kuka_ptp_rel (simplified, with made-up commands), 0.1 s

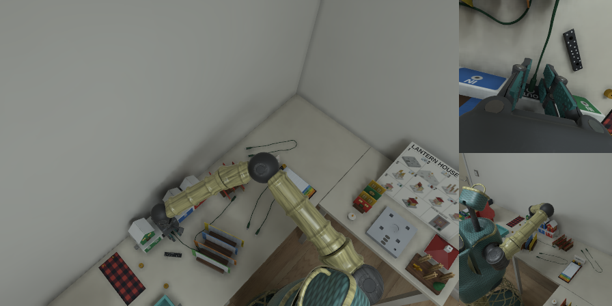R joints 108 -5 56 83 123 63 -120, 676 246 47, -12 -3 -99, -22 98 0, 26. Torso joints 615. Camera 165 253 1568, 42 -27 -87, -53 -85 0

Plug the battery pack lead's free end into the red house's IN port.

PTP_REL {A1 0.20, A2 0.08, A3 0.15, A4 0.14, A5 0.07, A6 0.14, A7 0.06}
